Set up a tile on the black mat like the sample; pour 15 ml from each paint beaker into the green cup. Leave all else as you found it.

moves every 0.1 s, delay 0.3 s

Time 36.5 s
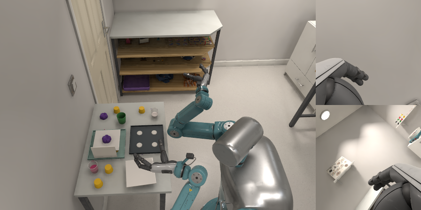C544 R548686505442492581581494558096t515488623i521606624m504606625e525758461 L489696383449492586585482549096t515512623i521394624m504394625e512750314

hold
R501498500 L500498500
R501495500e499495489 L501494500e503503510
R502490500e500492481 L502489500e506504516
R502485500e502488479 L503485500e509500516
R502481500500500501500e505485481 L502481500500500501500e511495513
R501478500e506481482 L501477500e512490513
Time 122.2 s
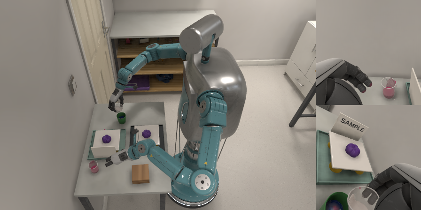C544 R434755501500600500432500426037t516518624i521571625m504569626e493701578 L446744403468583546584503554065t515493625i522414626m504414626e542706351

hold
hold
hold
hold
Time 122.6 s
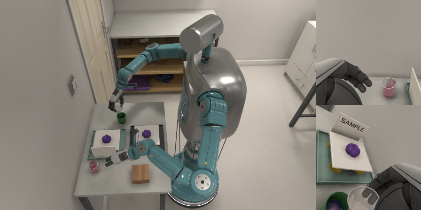C544 R435755501500600500432500426037t516518624i521571625m504569626e493701578 L446744404468583546584503554065t515493625i522414626m504414626e542706351

hold
hold
hold
R500500501499500499500
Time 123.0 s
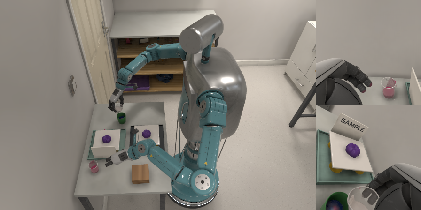C544 R435755501500600500432500426037t516518624i521571625m504569626e493701578 L446744403468583546584503554065t515493625i522414626m504414626e542706351

R500500501497500497500
R499500500494500495500
R499500500492499494500
R504501501491499492500
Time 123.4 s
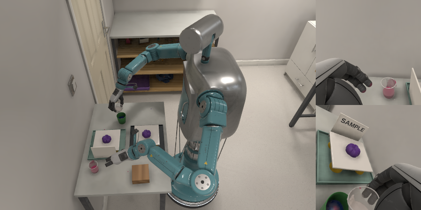C544 R435755501500600500433500426037t516518624i521571625m504569626e493701578 L446744403468583546584503554065t515493625i522414626m504414626e542706351

R510502502490499491500
R520501503490499491500
R528501505491499492500m500491497
R538502506493500493500
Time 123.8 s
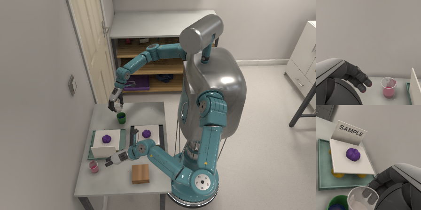C544 R435755501510599489433498426037t516518624i521571625m504569626e494702579 L446744403468583546584503554065t515493625i522414626m504414626e542706351

R544502507494500494500
R547502507495500495500
R548502507495500495500
R547505507495500494500e525495522
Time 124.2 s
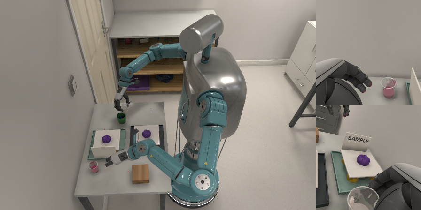C544 R447756502521595477433497425037t516517624i521571625m504569626e500704585 L446744404468583546584503554065t515493625i522414626m504414626e542706351

R546508507495500494500
R544513506495499494500 L500500500
R542518506495499494500
R537522506496500495500
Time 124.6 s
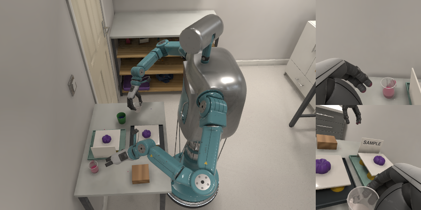C544 R468757505528591470433496426037t516517624i521571625m504569626e511703596 L446744403468583546584503554065t515493625i522414626m504414626e542706351

R530524505496500496500
R521523503497500497500
R514520502498500497500
R507515501
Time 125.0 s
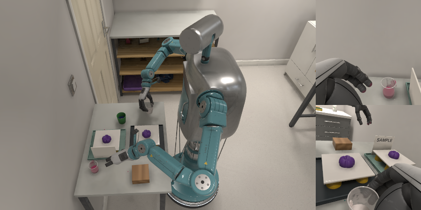C544 R485764508535587464433496426037t516517624i521571625m504569626e521703602 L446744403468583546584503554065t515493625i522414626m504414626e542707351

R502511500
R500507500
Rt501515498i500492499m500494498
Rt500505499i500497499m500498499
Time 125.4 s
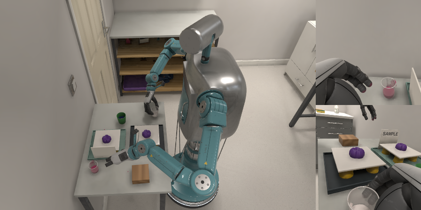C544 R492772509538584461433496426037t516517624i521571625m504569626e525705602 L446744403468583545584503554065t515493625i522414626m504414626e542707351

Rt500499500i500501500m500501500
R499499501t500499500i500501500m500501500
Rt500499500i500502500m500502500
Rt500499500i500502500m500502500
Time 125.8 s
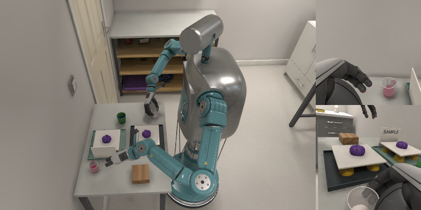C544 R492774509538584461433497426038t516517624i522571625m504569626e525706602 L446744403468583545584503554065t515493625i522414626m504414626e542707351

R500500500t500495500i500506500m500507500
Rt500490500i500511500m500514500
Ri500511500m500514500
Rt500496500
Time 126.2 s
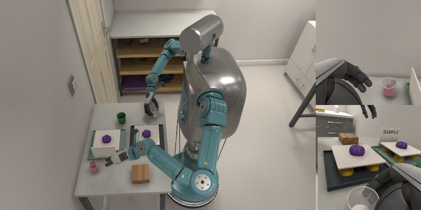C544 R492774509538584461433497426043t515515624i522573625m504572626e525706602 L446744404468583546584503554065t515493625i522414626m504414626e542707351

Ri499504500
Rt500501500
hold
hold
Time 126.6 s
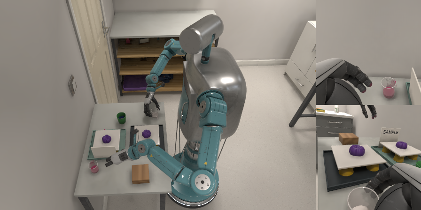C544 R492774509538584461433497426065t515506625i522585625m504586626e525706602 L446744404468583546584503554065t515493625i522414626m504414626e542707351

hold
R498496502
R496490504
R493481508
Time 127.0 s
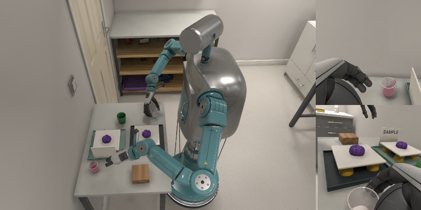C544 R492774509538584461433497426065t515507625i521587625m504587626e525706602 L446744403468583546584503554065t515493625i522414626m504414626e542707351

R491474511
R494466513
R500461513
R506461512
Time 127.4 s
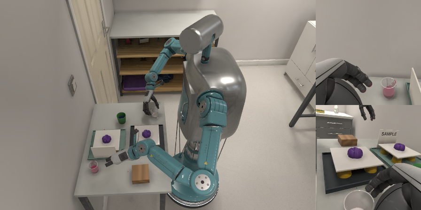C544 R490768512538584461433497426065t515507625i521587625m504587626e525702604 L446744403468583546584503554065t515493625i522414626m504414626e542707351

R511465509
R510473506
R507483503
R503492501
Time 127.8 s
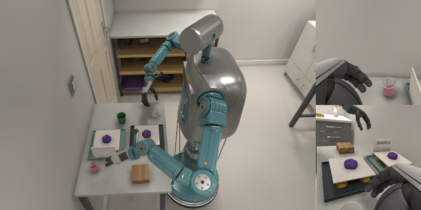C544 R490754516538584461433496426065t515507625i521587625m504587626e529694608 L446744404468583546584503554065t515493625i522414626m504414626e542707351

R501498501
hold
hold
hold
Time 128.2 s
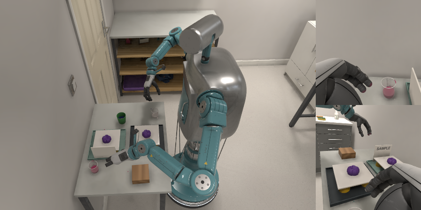C544 R493746518538584461433497426065t515507625i521587625m504587626e533688610 L446744403468583546584503554065t515493625i522414626m504414626e542707351

hold
hold
hold
hold
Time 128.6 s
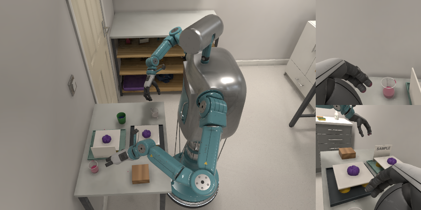C544 R493746518538584461433497426065t515507625i521587625m504587626e533688610 L446744403468583546584503554065t515493625i522414626m504414626e542707351

hold
hold
hold
hold
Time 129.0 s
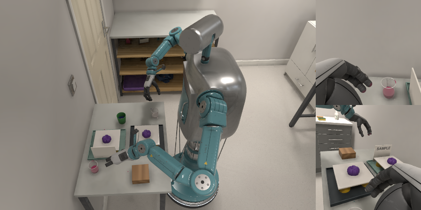C544 R493746518538584461433497426065t515507625i521587625m504587626e533688610 L446744403468583546584503554065t515493625i522414626m504414626e542707351

hold
hold
hold
hold
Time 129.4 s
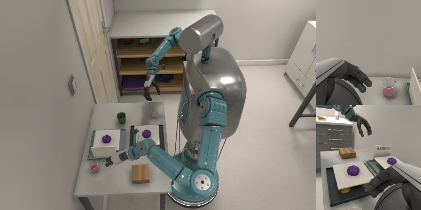C544 R493746518538584461433497426065t515507625i521587625m504587626e533688610 L446744403468583546584503554065t515493625i522414626m504414626e542707351

hold
hold
hold
hold
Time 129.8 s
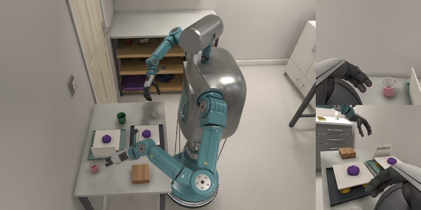C544 R493746518538584461433497426065t515507625i521587625m504587626e533688610 L446744403468583546584503554065t515493625i522414626m504414626e542707351

done
